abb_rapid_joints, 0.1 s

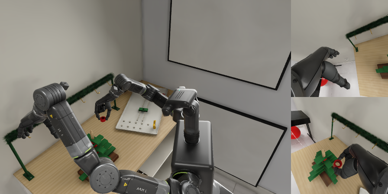R joints 97 41 -49 104 80 -90 63, 505 -110 304, -5 43 -90, 99 11 0, 14, tips 15 26 124, 15 65 125, 7 45 63, -11 43 56, -22 42 50. L joints 125 15 -47 43 52 -110 18, 594 202 478, 0 0 -100, -100 0 0, 96, tips 15 12 123, 21 -106 124, 4 -106 125, -13 -107 122, -28 -104 102. Torso joints 215. Base. Camera 90 654 1031, 18 -79 -58, -98 -21 -2
T_ROB_R: MoveAbsJ [96.6,40.6,-49.2,104.3,80.1,-90.0,62.6], vmax, fine, tool0;
T_ROB_R: g_MoveTo 13.9;
T_ROB_R: Set_thumb [14.8,26.3,124.0];
T_ROB_R: Set_index [15.1,65.3,125.2];
T_ROB_R: Set_middle [6.7,45.1,62.6];
T_ROB_R: Set_ring [-10.5,42.7,55.8];
T_ROB_R: Set_little [-22.1,42.1,50.4];
T_ROB_L: MoveAbsJ [125.4,14.7,-46.8,42.8,52.4,-109.9,18.1], vmax, fine, tool0;
T_ROB_L: g_MoveTo 96.0;
T_ROB_L: Set_thumb [15.1,12.0,123.1];
T_ROB_L: Set_index [21.1,-105.6,124.2];
T_ROB_L: Set_middle [4.0,-106.2,125.3];
T_ROB_L: Set_ring [-12.5,-106.9,121.5];
T_ROB_L: Set_little [-28.1,-104.4,102.2];
Set_torso [214.6];
Set_base [0.0,0.0,0.0];

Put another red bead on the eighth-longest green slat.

T_ROB_R: MoveAbsJ [100.0,31.7,-53.3,99.7,73.6,-91.1,70.2], vmax, fine, tool0;
T_ROB_R: g_MoveTo 0.0;
T_ROB_R: Set_thumb [16.0,37.0,121.6];
T_ROB_R: Set_index [17.0,54.9,122.4];
T_ROB_R: Set_middle [6.7,44.4,63.4];
T_ROB_R: Set_ring [-10.7,42.9,55.6];
T_ROB_R: Set_little [-21.7,42.1,50.3];
T_ROB_L: MoveAbsJ [124.8,14.9,-46.7,43.5,52.4,-110.0,18.4], vmax, fine, tool0;
Set_torso [216.9];
Set_base [-0.1,0.0,0.0];
